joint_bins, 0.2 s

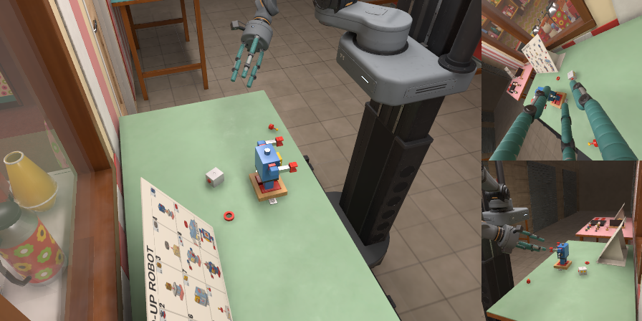R joints 53 14 60 123 41 72 -15, 423 -176 238, 52 72 -45, 76 -64 -13, 49. Torso joints 916. Base. Camera 696 818 881, -18 -69 -71, -96 27 -3

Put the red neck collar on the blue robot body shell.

110 114 99 132 121 103 157 98 128 128 128 128
